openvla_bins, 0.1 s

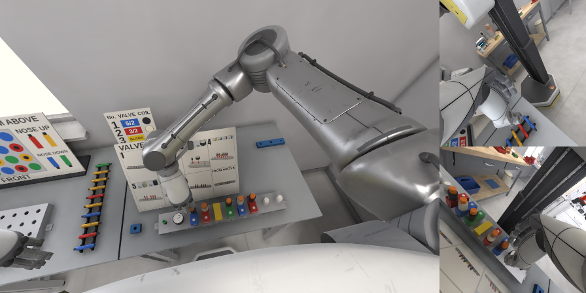R -116 184 626, -4 52 85, 42 78 -46, 28, tips 15 29 135, 26 73 135, 6 73 135, -11 43 71. L -491 287 470, 0 58 81, -98 -15 10, 45, tips 14 -20 134, 26 -81 136, 6 -81 135, -11 -44 71. Base. Head -11 54. Camera 753, 0 -58 -81

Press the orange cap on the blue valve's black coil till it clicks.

131 124 124 128 127 127 110 127 125 128 128 131 128 128 131 128 128 128 128 128 128 128 128 128 128 110 128 128 128 128 128 128 128 128 128 128 128 128 128 128 128 128 128
